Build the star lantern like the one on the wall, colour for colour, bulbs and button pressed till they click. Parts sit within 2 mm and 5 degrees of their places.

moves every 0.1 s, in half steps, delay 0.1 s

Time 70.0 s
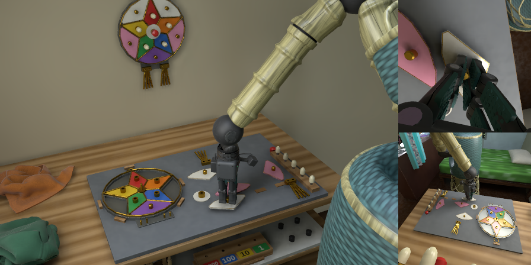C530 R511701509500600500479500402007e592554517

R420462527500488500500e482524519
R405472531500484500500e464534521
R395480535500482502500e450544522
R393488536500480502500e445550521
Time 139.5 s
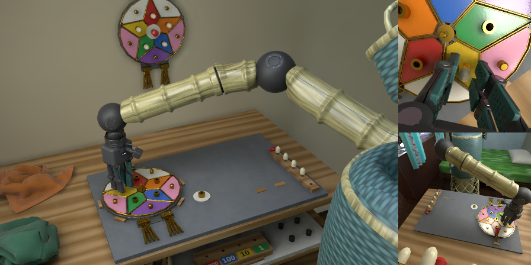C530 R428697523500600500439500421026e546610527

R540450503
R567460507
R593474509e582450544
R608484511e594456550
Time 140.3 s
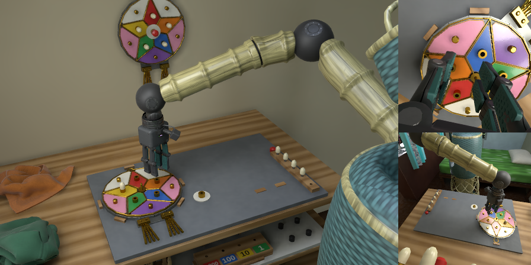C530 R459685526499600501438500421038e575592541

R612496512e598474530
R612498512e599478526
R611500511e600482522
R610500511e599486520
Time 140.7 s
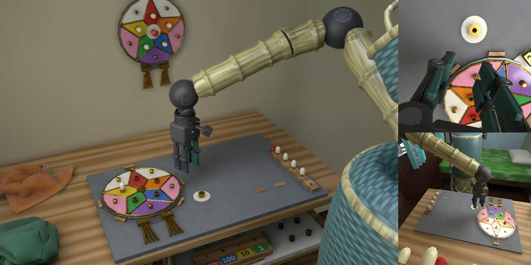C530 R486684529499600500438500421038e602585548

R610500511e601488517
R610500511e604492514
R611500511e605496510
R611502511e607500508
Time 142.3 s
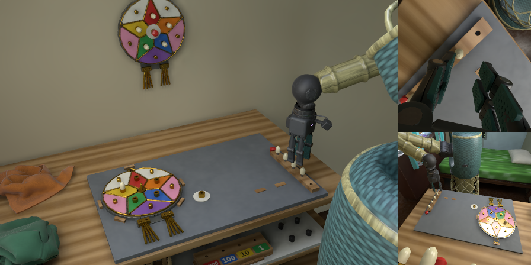C530 R572687539499600500438499421038e688597546

R508504500
hold
hold
R500510500
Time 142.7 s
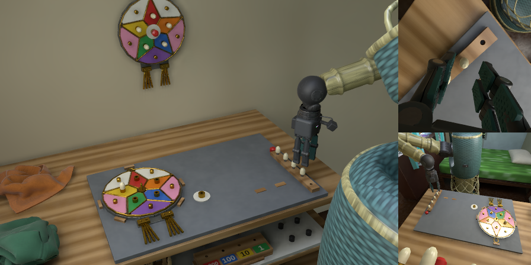C530 R575688539500600500438500421038e692598545

R500524500
R500534500e496518511
R500538500e496518511
R500536500
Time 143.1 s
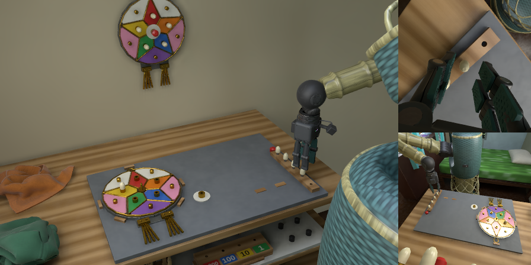C530 R575692540500600500438500421038e691600547

R500530500
R500522498
R500514500
hold
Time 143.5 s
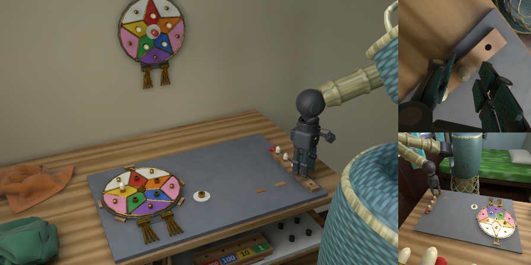C530 R576699540500600500438500421038e689602548

hold
R498500499500500502462
hold
hold
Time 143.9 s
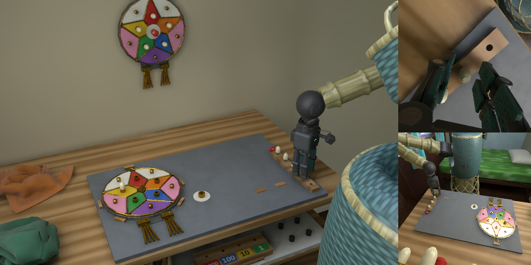C530 R575700540499600500438500421032e689602548

R500498500
hold
hold
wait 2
R500482498
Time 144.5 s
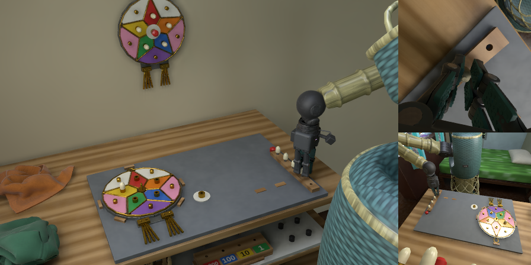C530 R575700540499600500438500421012e690603548

R496462499
R476450493e479474497
R452452489e452462505
R424462483e419452513
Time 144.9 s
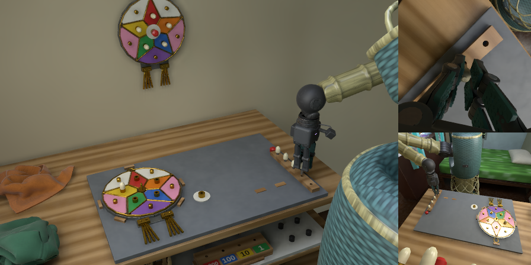C530 R574693539499600500438499421012e689599547

R405472479e393448515
R396480477500500500500e380452516
R392486476e380462514
R392490476e381470510
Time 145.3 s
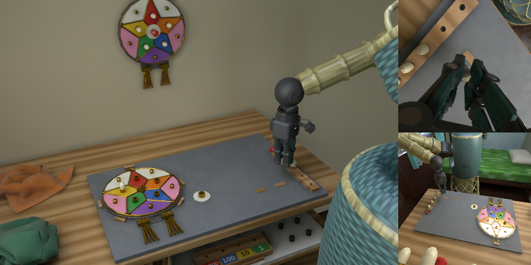C530 R555687535500600500438500421012e667588550

R392492476e384478507
R392494476e385482503
R392496476e385488499
R392498476e388492496
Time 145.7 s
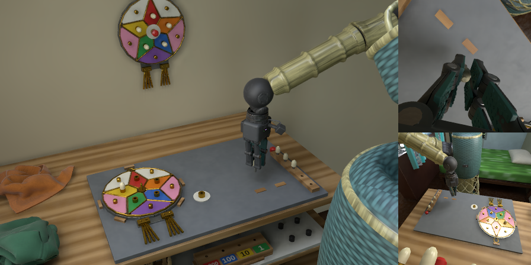C530 R531685530500600500438500421012e642583551

R392498478e389496491
R390500479e390502489
R390500479e394506486
R392500478e395510484
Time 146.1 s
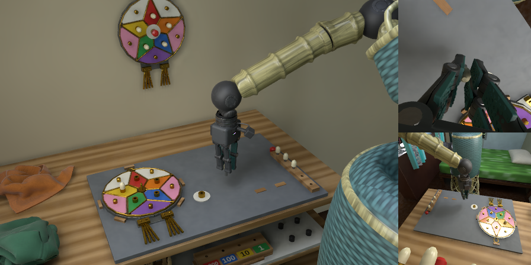C530 R508684525500600500438500421012e617581550

R392500476e397512481
R392502478e398516477
R390502479e399518473
R390502479e402522470
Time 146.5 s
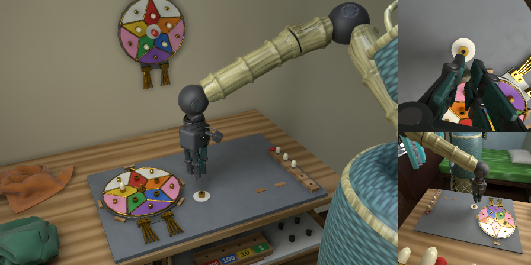C530 R485684519500600500438500421012e595584545

R390502479e402526468
R393504480e406530467
R394506480e409530462
R405508481500500500500e417532462
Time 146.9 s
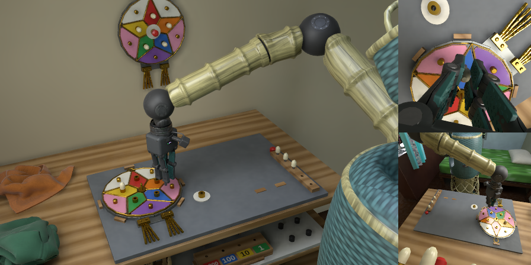C530 R461685514500600500438500421012e574589538

R416508485e428530466
R434512491e444526472
R453514495e462522480
R477510497e482514492
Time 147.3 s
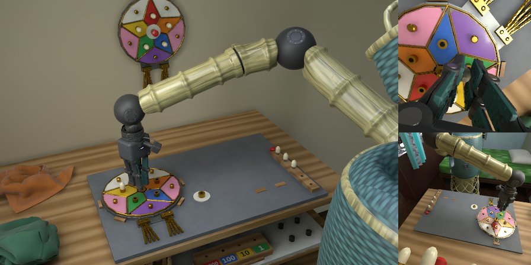C530 R443687510501600500439500421012e557596530

hold
hold
hold
hold
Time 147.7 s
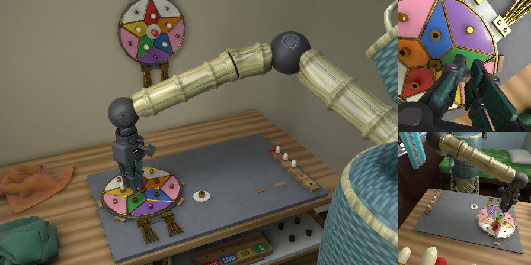C530 R440688510500600500439500421012e555598529

hold
R500506500
R500514500
R498520500
R500520502
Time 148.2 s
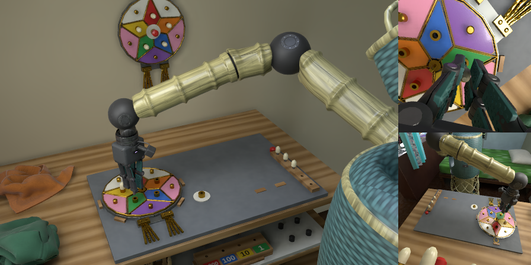C530 R440690510500600500439500421012e555598529

R500520502
R500518500
hold
hold
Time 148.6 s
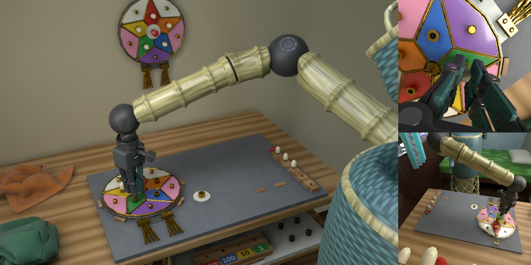C530 R440694510500600500439500421012e554600530

hold
hold
R500508500
R500516500
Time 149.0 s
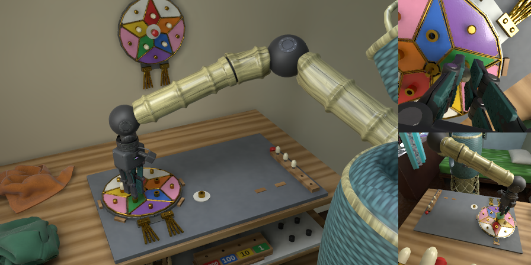C530 R440694510500600500439500421012e554600530

R500518500e499512504
R500516500e499512504
R500514500e501508504
R500512498e499506502
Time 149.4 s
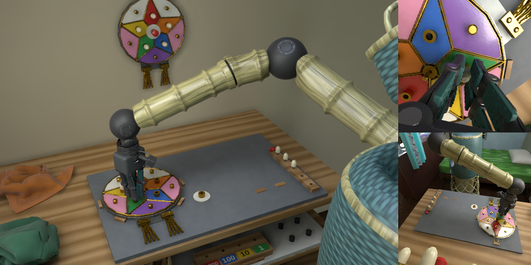C530 R440697510500600500439500421012e553602530

hold
hold
R500504500
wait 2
R500508500
R500514500
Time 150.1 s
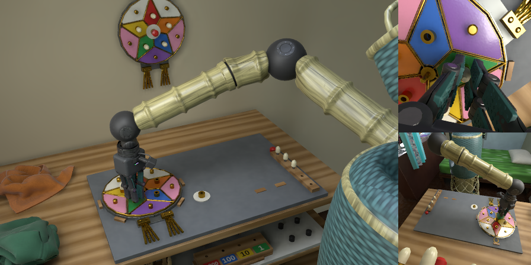C530 R440699510500600500439500421012e553603530

R500522500
R500530500500500500500
R500534500
R500536500
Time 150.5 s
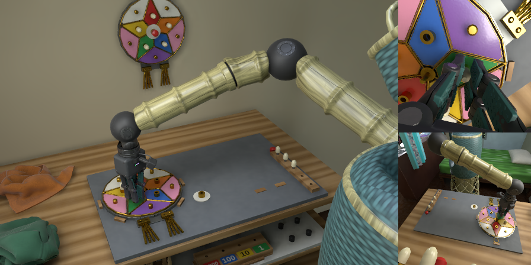C530 R440699510499600500438500421012e553603530

hold
R500534500
R500520502
R500506502
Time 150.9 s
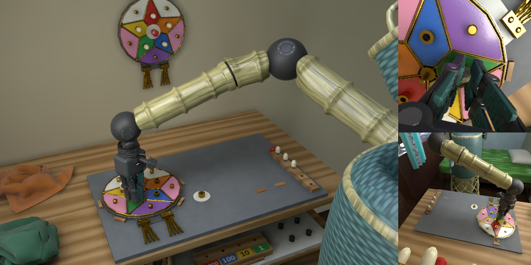C530 R440699510499600500438500421012e553603530

R500502500
hold
hold
R500498502e501506504
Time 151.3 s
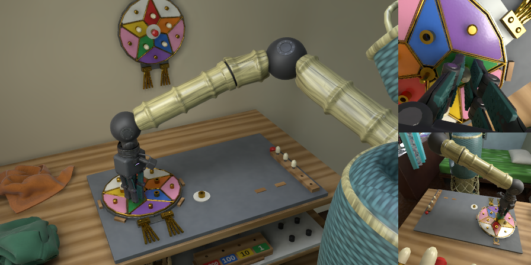C530 R440699510500600500438500421012e553602530

R500496502
hold
hold
R500496500
R500496500500500500514
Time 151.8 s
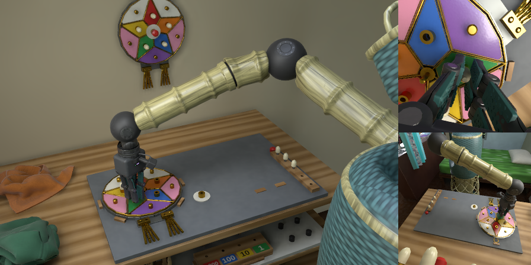C530 R440699510500600500439500421012e553603530

hold
hold
hold
hold
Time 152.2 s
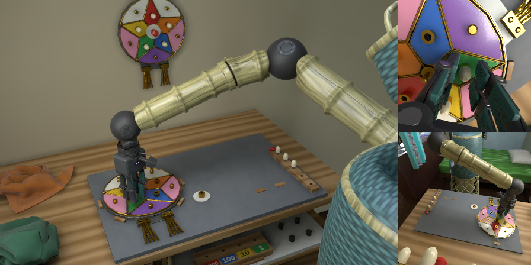C530 R440698510500600500439500421026e553602530

hold
R500480500
R502462501500500500512
R517448504e524472507
R539450509e541468517
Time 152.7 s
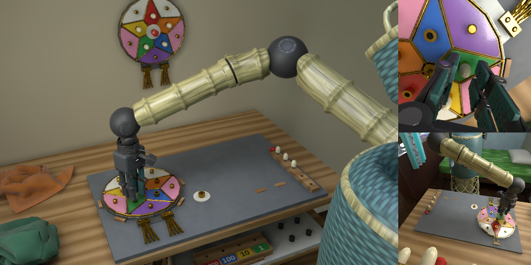C530 R440695510500600500439500421029e554600530

R567460521e565462530
R591474528e583460538
R604484531e592464542
R606488532e596470541
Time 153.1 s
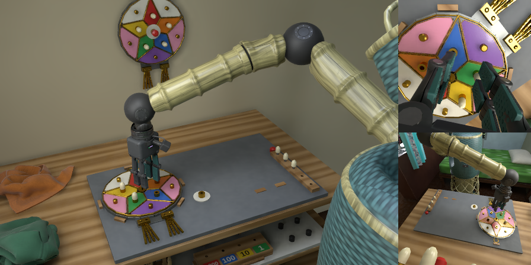C530 R453686514499600500438500421038e567592536

R606492532e595476537
R606494532e599478534
R608496532e598482532
R606498532e600486530
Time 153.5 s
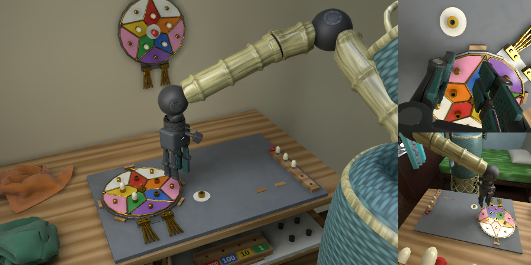C530 R476684521499600500438500421038e588586544

R606500532e601490525
R606500532e602492521
R606500532e603496519
R606500532e605500516
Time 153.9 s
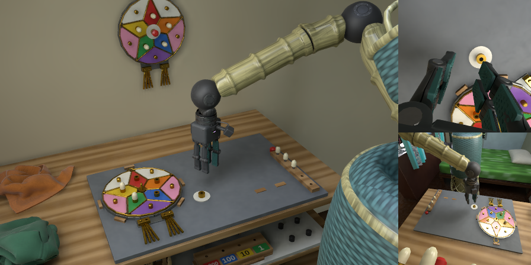C530 R499684528499600500438500421038e610583550

R606502532e608504513
R606502532e609506509
R606502532e610510505
R606502532e611514500
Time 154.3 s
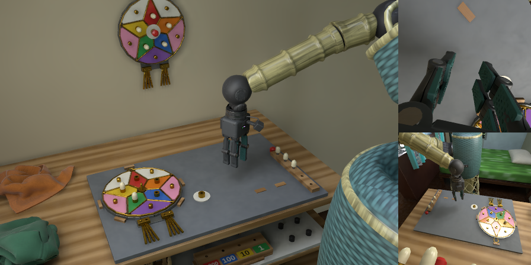C530 R521684535499600500438499421038e634584553

R606502532e613520498
R606502532e614524494
R604504533e613528490
R602506531e610534486
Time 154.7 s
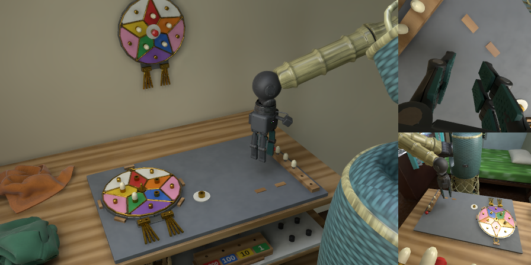C530 R544684543499600500438499421038e659588552

R593508529e601536484
R582510526e587534484
R563512522e563528487
R544512514e545524491
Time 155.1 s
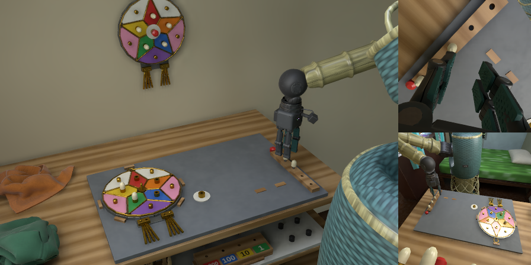C530 R564686549499600500438499421038e681596549

R522510507
R507504503
hold
hold
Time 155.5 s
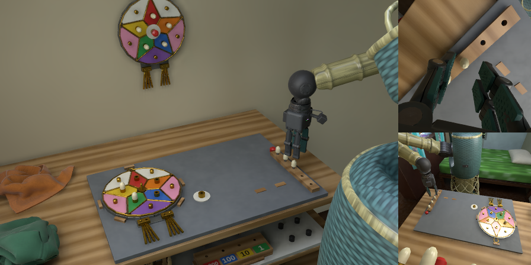C530 R571688551500600500438500421038e687599548

R500512500
R500524500
R500534500
R500536500
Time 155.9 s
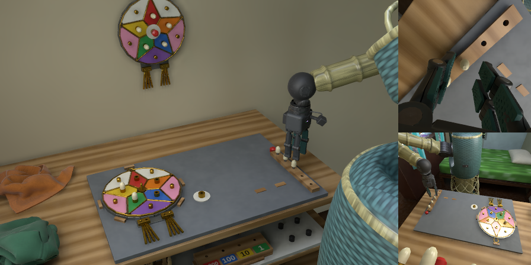C530 R571690551500600500438500421038e687600548

R500536500
R500530500
R500522498e497512507
R500514498
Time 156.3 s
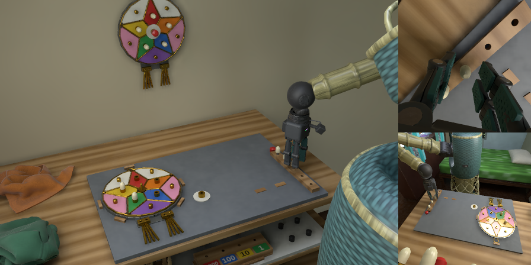C530 R571698551500600500438500421038e685601550

hold
hold
R498500500500500500462
hold
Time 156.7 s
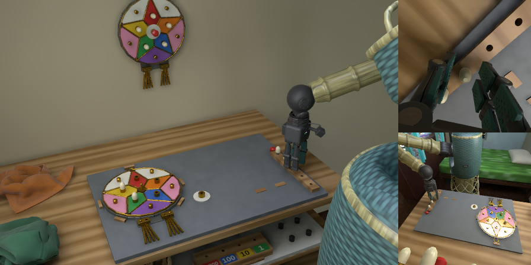C530 R571700551500600500438500421038e685603551

R500500498
hold
hold
hold
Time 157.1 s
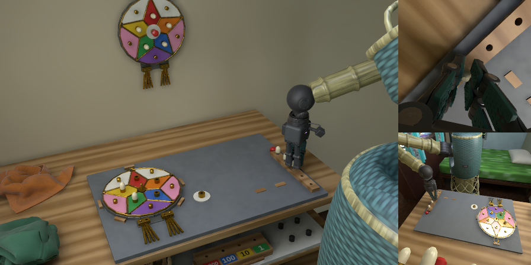C530 R571700551500600500438500421012e685603551

R500482500
R496462499
R479450497
R456452496e464470502
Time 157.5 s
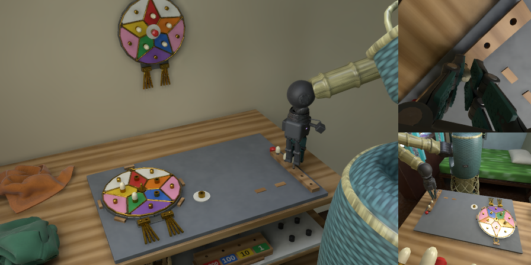C530 R570695551500600500438500421012e685601550

R427462495e429464513
R407472491e403460517
R397480490e393464517
R393484491e393472515
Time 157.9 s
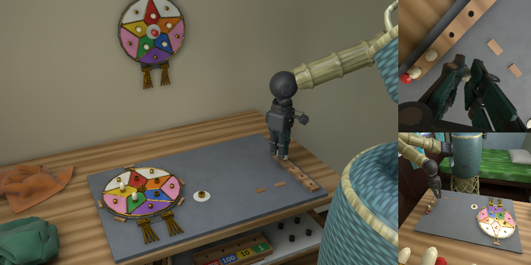C530 R554687550501600500438500421012e671593552

R393490491e392478511
R393492491e393482507
R393494491e394488505
R393494491e394492503
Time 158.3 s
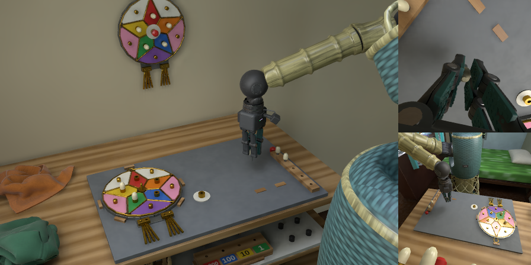C530 R528685547501600500438500421012e641587554

R391498491e395496500
R391500491e396502496
R393498491e400506493
R393498492e401508491
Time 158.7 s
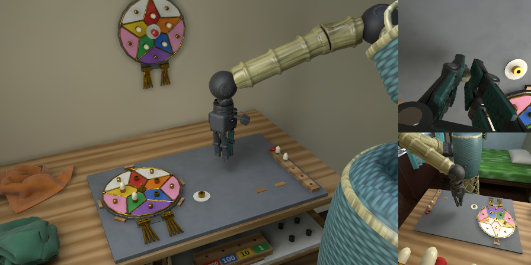C530 R507685545501600500438500421012e624587554

R393498492e400510487
R393502491e402514484
R393502492e403518482
R393502492e402522478
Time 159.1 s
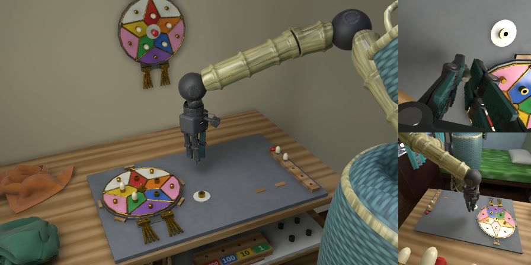C530 R484684543501600500439500421012e602589551

R393502492e403524474
R391504493e405528471
R393504492e404532469
R398506493e407534464
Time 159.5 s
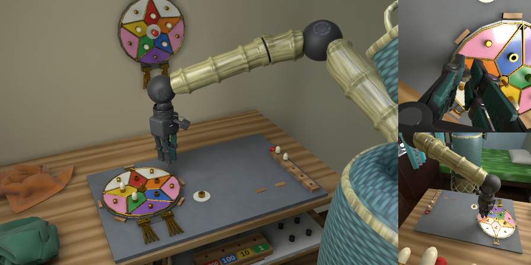C530 R461685540501600499439500421012e580595545

R406508496e416534465
R419508497e429534468
R438510498e445530474
R457512500
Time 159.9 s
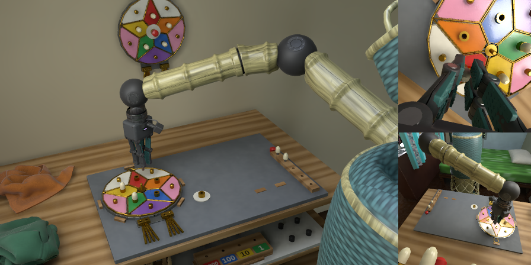C530 R442687538500600500439500421012e562602538

R478508501
hold
hold
hold
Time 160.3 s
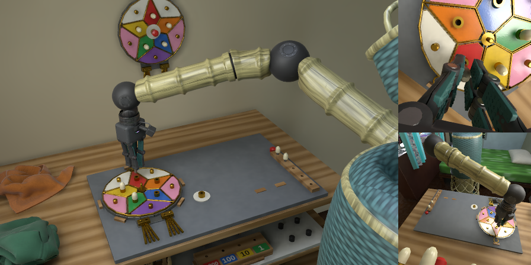C530 R438688538500600500439500421012e556606535

R500500500
hold
R500504500
R500510502
R500516502
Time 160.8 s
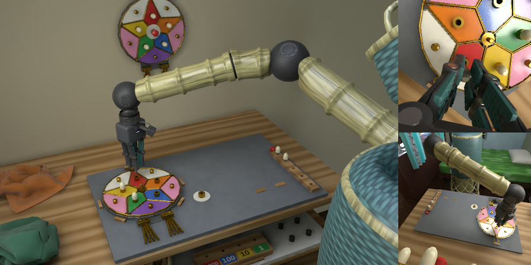C530 R438688538500600500439500421012e556606535

R500518500
R500520500
R500520500
R500514500
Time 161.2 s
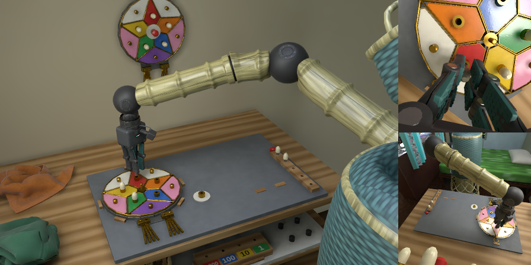C530 R438692539500600500439500421012e556607535

hold
hold
hold
R502508500
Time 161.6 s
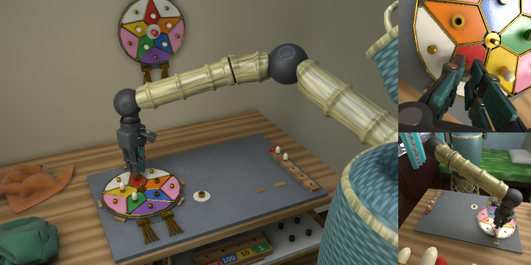C530 R438694539500600500439500421012e555608535

R502516500
R500518498e499512504
R500516498e497514505
R500514500
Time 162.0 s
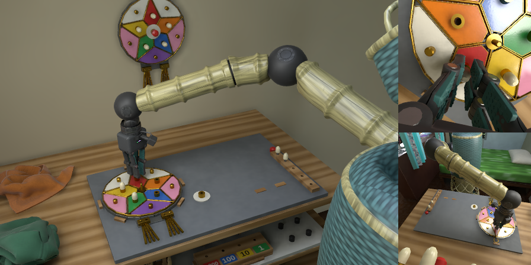C530 R438697538500600500439500421012e555609536

R500512500
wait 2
R500510500
R500516500
R500522500
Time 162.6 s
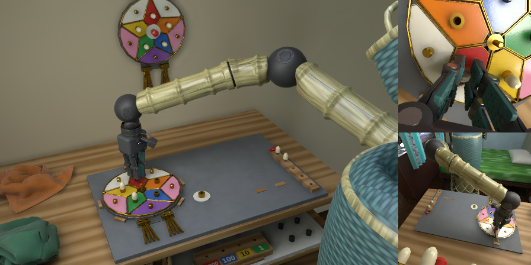C530 R438698539500600500439500421012e555610536

R500530500
R500534500
R500538500
hold
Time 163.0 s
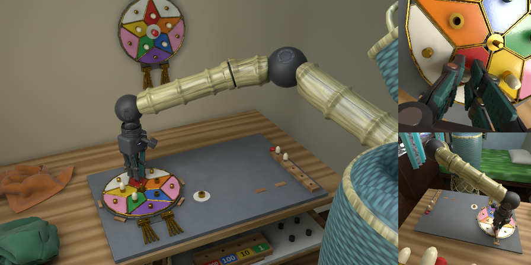C530 R438699538499600500439500421012e555611536

R500536502
R500520502
R500506502
R500502502e500504502
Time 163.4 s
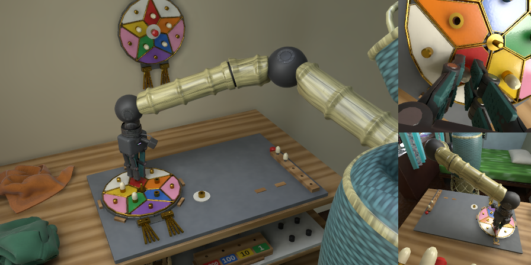C530 R438699538499600500439500421012e555610536

hold
hold
hold
R500498502
